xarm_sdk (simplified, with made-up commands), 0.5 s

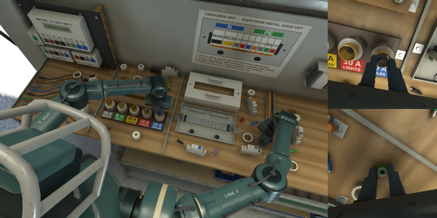R 497 -577 22, 0 0 -100, -71 -71 0, 20. L 506 -87 64, 1 0 -100, 0 -100 0, 19. Base. Camera 27 -244 943, 49 14 -86, 25 -97 -1
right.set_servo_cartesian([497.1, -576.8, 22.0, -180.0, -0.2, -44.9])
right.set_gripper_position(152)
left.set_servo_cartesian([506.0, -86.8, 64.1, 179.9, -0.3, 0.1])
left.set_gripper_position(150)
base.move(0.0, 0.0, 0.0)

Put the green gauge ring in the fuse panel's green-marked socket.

right.set_servo_cartesian([497.3, -576.7, 21.5, -179.9, -0.3, -44.9])
right.set_gripper_position(0)
left.set_servo_cartesian([505.8, -87.1, 64.4, 179.9, -0.3, 0.1])
left.set_gripper_position(228)
base.move(-0.1, 0.0, 0.0)
